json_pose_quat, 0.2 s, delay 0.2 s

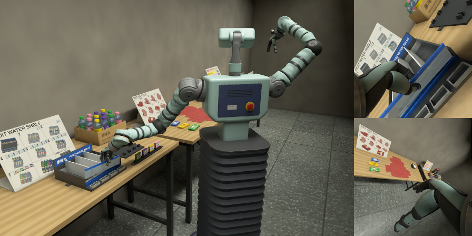R 382 -410 611, 0 0 -100, 100 0 0, 81, tips 13 -10 103, 18 89 104, 3 90 105. L 23 683 64, -7 15 -99, -68 -73 -6, 0, tips 14 -34 104, 19 -45 105, 3 -45 105. Base. Camera -1419 581 759, 94 -18 -30, -19 -98 0
{"right": {"position": [0.382, -0.410, 0.611], "rotation": [0.000, -0.707, -0.707, -0.001], "gripper": 0.081, "thumb": [0.013, -0.010, 0.103], "index": [0.018, 0.089, 0.104], "middle": [0.003, 0.090, 0.105]}, "left": {"position": [0.023, 0.683, 0.064], "rotation": [0.056, -0.929, 0.361, 0.057], "gripper": 0.000, "thumb": [0.014, -0.034, 0.104], "index": [0.019, -0.045, 0.105], "middle": [0.003, -0.045, 0.105]}, "base": [0.000, 0.000, 0.000]}

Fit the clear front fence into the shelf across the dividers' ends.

{"right": {"position": [0.381, -0.409, 0.612]}, "left": {"position": [0.022, 0.684, 0.061], "rotation": [0.057, -0.929, 0.362, 0.060], "thumb": [0.015, -0.049, 0.097], "index": [0.017, -0.036, 0.101], "middle": [0.003, -0.040, 0.102]}}
